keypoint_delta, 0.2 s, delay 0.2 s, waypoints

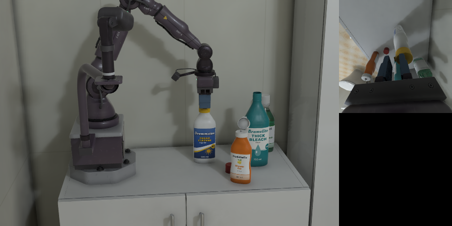R 111 490 1656, 0 100 1, 3 -1 100, 21. Camera 716, -1 30 95, 100 2 0

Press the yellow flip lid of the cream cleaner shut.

R510480491500499487500501508
